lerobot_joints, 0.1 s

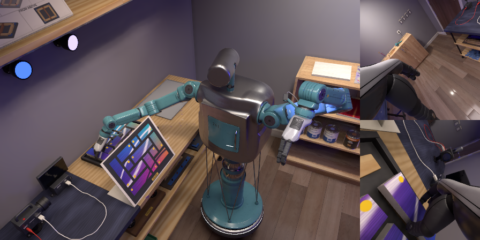R joints 38 52 -7 60 52 -55 -37, 552 -622 49, 6 -34 -94, 98 18 0, 28, tips 15 17 124, 16 77 125, 6 45 63. L joints 18 123 26 93 119 -85 17, 386 416 510, 0 0 -100, -100 0 0, 96, tips 15 12 123, 21 -106 124, 4 -106 125. Torso joints 314. Base. Camera 1155 610 1271, -58 -52 -63, -61 79 -9
{"right_j1.pos": 37.8, "right_j2.pos": 52.4, "right_j3.pos": -7.1, "right_j4.pos": 60.3, "right_j5.pos": 51.9, "right_j6.pos": -55.0, "right_j7.pos": -37.2, "right_grip.pos": 30, "right_thumb_x.pos": 15.4, "right_thumb_y.pos": 17.2, "right_thumb_z.pos": 124.0, "right_index_x.pos": 15.5, "right_index_y.pos": 76.5, "right_index_z.pos": 125.4, "right_middle_x.pos": 6.4, "right_middle_y.pos": 44.7, "right_middle_z.pos": 63.1, "left_j1.pos": 17.9, "left_j2.pos": 123.1, "left_j3.pos": 25.9, "left_j4.pos": 93.1, "left_j5.pos": 119.2, "left_j6.pos": -84.6, "left_j7.pos": 16.5, "left_grip.pos": 100, "left_thumb_x.pos": 15.2, "left_thumb_y.pos": 12.0, "left_thumb_z.pos": 123.1, "left_index_x.pos": 21.2, "left_index_y.pos": -105.6, "left_index_z.pos": 124.2, "left_middle_x.pos": 4.1, "left_middle_y.pos": -106.2, "left_middle_z.pos": 125.3, "t1.pos": 313.6, "forward.pos": 0.0, "left.pos": 0.0, "turn_left.pos": 0.0}

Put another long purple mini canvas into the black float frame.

{"right_j1.pos": 37.6, "right_j2.pos": 52.3, "right_j3.pos": -7.1, "right_j4.pos": 60.1, "right_j5.pos": 51.8, "right_j6.pos": -55.0, "right_j7.pos": -37.3, "right_grip.pos": 14, "right_thumb_x.pos": 16.3, "right_thumb_y.pos": 32.8, "right_thumb_z.pos": 121.2, "right_index_x.pos": 17.1, "right_index_y.pos": 59.6, "right_index_z.pos": 122.4, "right_middle_x.pos": 6.4, "right_middle_y.pos": 44.8, "right_middle_z.pos": 63.1, "left_j1.pos": 17.9, "left_j2.pos": 123.1, "left_j3.pos": 25.9, "left_j4.pos": 93.1, "left_j5.pos": 119.2, "left_j6.pos": -84.6, "left_j7.pos": 16.5, "left_grip.pos": 100, "left_thumb_x.pos": 15.2, "left_thumb_y.pos": 12.0, "left_thumb_z.pos": 123.1, "left_index_x.pos": 21.2, "left_index_y.pos": -105.6, "left_index_z.pos": 124.2, "left_middle_x.pos": 4.1, "left_middle_y.pos": -106.2, "left_middle_z.pos": 125.3, "t1.pos": 313.6, "forward.pos": 0.0, "left.pos": 0.0, "turn_left.pos": 0.0}
